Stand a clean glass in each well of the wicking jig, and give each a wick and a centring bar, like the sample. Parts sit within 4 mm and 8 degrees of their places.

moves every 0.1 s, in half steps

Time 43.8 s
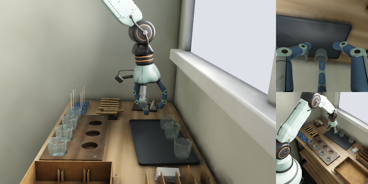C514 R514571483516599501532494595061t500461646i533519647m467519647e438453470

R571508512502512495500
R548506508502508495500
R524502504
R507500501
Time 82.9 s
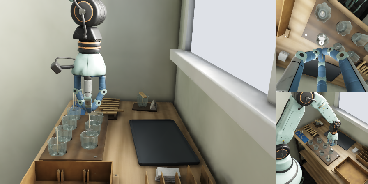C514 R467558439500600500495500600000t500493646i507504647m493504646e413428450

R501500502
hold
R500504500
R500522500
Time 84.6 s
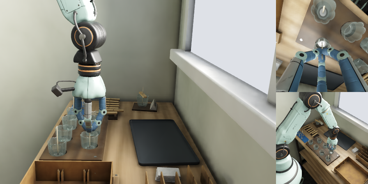C514 R467573439500600500495500600000t500493646i507504646m492503646e423436448

Rt500497500i503501500m497502500
Rt500495500i504503500m496503500
Rt500492500i506504500m494504500
Rt500494500i504503500m496503500
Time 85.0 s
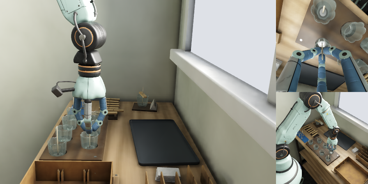C514 R467573439500600500495500600011t500487646i512507646m488507646e424436448

hold
R500494500
R500472500
R498446505
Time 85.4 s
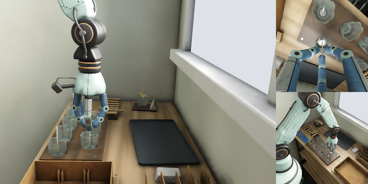C514 R467569439500600500495500600015t500485646i513508646m487508646e422434449

R490428525500504500500
R482426549500508500500
R474452575500512500500
R470486593501514502500
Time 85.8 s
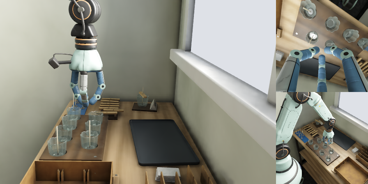C514 R462557452500600500502500600015t500485646i513508646m487508646e410426454

R467504601501514502500
R465508602500514500500
R464508604500514500500
R465508602501514502500
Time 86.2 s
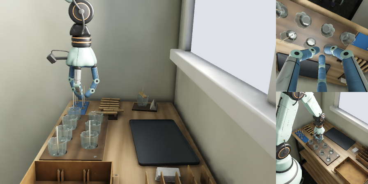C514 R455558474500600499512501599015t500485646i513508646m487508646e407424463

R465508602503514501500
R466508603503516501500
R466508603503516501500
R468510603502514499500
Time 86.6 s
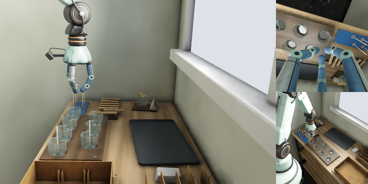C514 R448560496500600499524501597015t500485646i513508646m487508646e406425472

R466510603502514499500
R466508603501514502500
R468508598501514502500
R470508593503514501500
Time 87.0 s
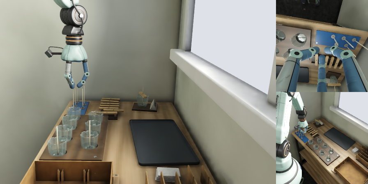C514 R441562518500600499534501594015t500485646i513508646m487508646e406427483

R476506570503510501500
R484504548503506501500
R493502526502504499500
hold
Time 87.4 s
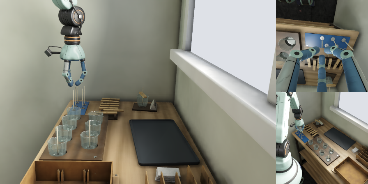C514 R438563527500600500538500592015t500485646i513508646m487508646e405429488

hold
hold
R502516499
R503532501
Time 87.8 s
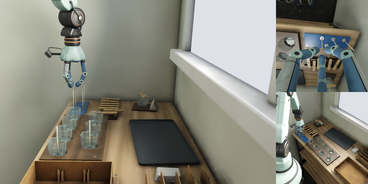C514 R438565527500600500538500592015t500485646i513508646m487508646e406430489

R501540502
R500540500
R499536498
R500528500
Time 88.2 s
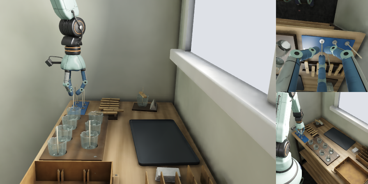C514 R438573527500600500538500592015t500485646i513508646m487508646e410434493

R500516500
hold
hold
hold
Rt500504500i497498500m504498500
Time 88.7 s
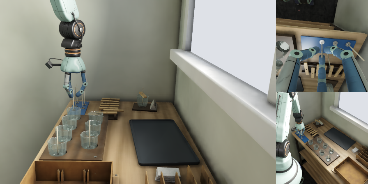C514 R438574527500600500538500592015t500485646i513508646m487508646e411435494

hold
Rt500504500
Rt500504500i497498500m504498500
Rt500504500i497498500m504498500
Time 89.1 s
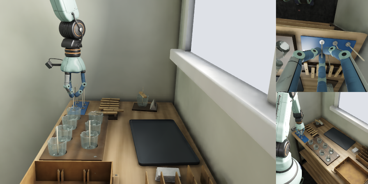C514 R438574527500600500538500592005t500490646i510505646m491505647e411435494

Rt500504500i497498500m504498500
Rt500505500i496498500m504497500
Rt500499500m504497500
Rt500502499i497498498m503498498
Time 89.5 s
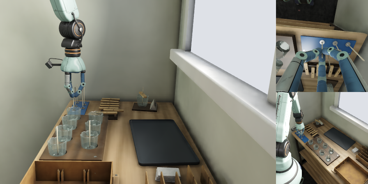C514 R438574527500600500538500592000t500492647i508504647m494504648e411435494

Rt500504497i495497496m506497495
R500486500m505498496
R500458500
R501432493500498500500i496498498m504498498
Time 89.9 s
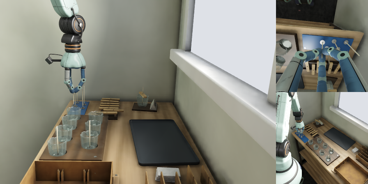C514 R438568527500600500538500593000t500493646i507504646m494504646e409433492

R502414477500496500500
R505424451498492501500m504497498
R510456421498488501500
R512484403501484502500
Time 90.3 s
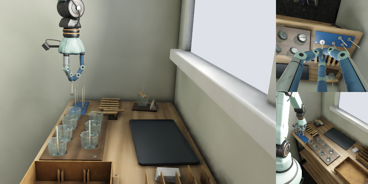C514 R439555514500600500531500595000t500493646i507504646m494504646e401424480

R513500395500482500500
R513506391498482501500
R513506391498482501500
R512506392497484499500
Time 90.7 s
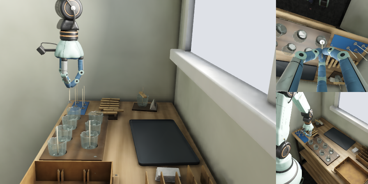C514 R442556491500600501518499598000t500493646i507504646m494504646e399421469

R512508392499484498500
R514508393499482498500
R513508391498482501500
R513506395498482501500
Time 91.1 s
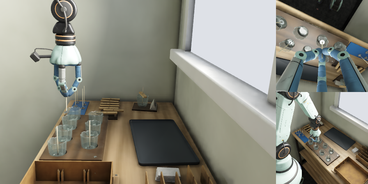C514 R444557470500600501507499600000t500493646i507504646m494504646e400420461

R512506398497484499500
R511506414497486499500
R509506433497490499500
R507504459497494499500
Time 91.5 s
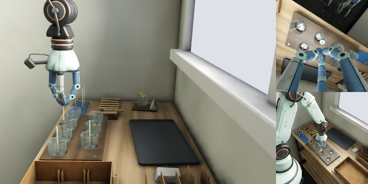C514 R446558451500600501496499600000t500493646i507504646m494504646e402421455

R503502483
hold
Ri496496497m505498497
hold
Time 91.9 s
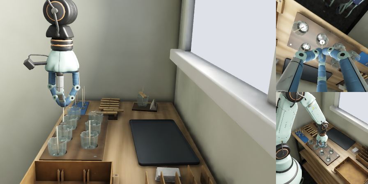C514 R447559450500600500496500600000t500493646i508504646m494504646e402421455

R500510500
R502530499
R504546498
R502552499
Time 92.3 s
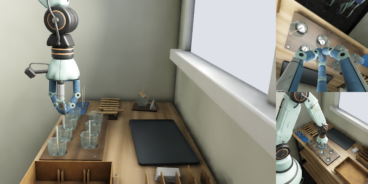C514 R447564449500600500496500600000t500493646i508503646m495504646e407424454

R500546500
R498534501
R498524501
R497520499
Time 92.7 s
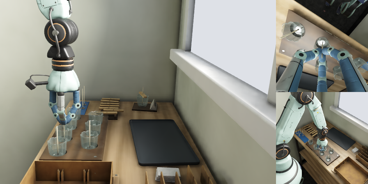C514 R447573449500600500496500600000t500493646i508503646m495504646e415429454

R499514498
Ri495498498m503497498
R500506500
hold
hold
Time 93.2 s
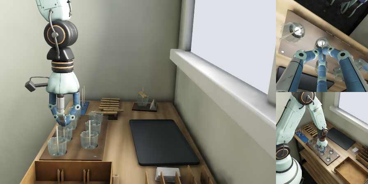C514 R447573449500600500496500600000t500493646i508504646m495503645e416429453

R500502500t500501499i497499499m502499499
R500500500t500499500i500499500m501500500
Rt500498500i502501500m498501500
Rt500496500i504502500m496502500
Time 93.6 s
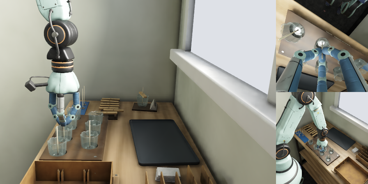C514 R447573449500600500496500600001t500491646i509504646m494504646e416429454

Rt500494500i505504500m494504500
Rt500494501m494504501
Ri502502501
Rm497501501
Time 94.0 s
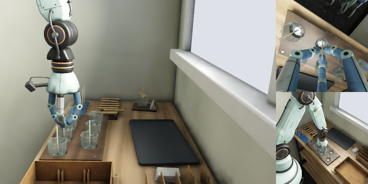C514 R447574449500600500496500600014t500485646i513507646m488508646e416429453

R500496500
R500474500
R500450504500498500500
R499432521
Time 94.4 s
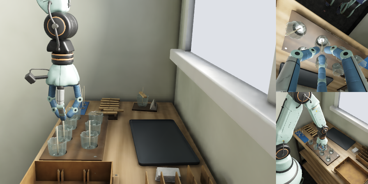C514 R447568450500600500495500600014t500485647i513507647m487508646e411426454

R498428541501496502500
R499450567501492502500
R499480589500488500500
R499500598500488500500
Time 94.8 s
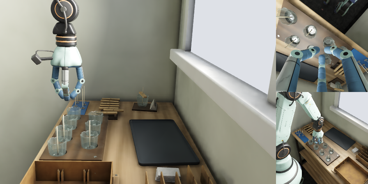C514 R446557466500600499488501599014t500485647i513507647m487508646e401421459

R500506600500488500500
R498508601503488501500
R498508601503488501500
R499510598503488501500
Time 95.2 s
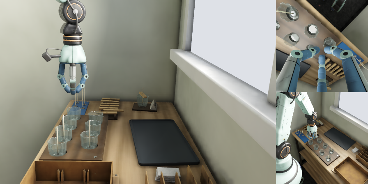C514 R446559488500600499480501598014t500485647i513507647m487508646e403422468

R498510601502488499500
R498510601502488499500
R498508601503488501500
R500508600503488501500
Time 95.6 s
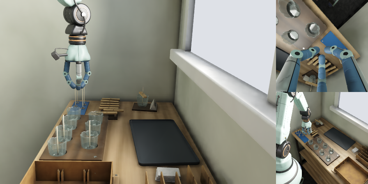C514 R446561510500600500471500596014t500485647i513507647m487508646e406426478

R499508598500488500500
R499508594500488500500
R498508586503490501500
R499506567503492501500
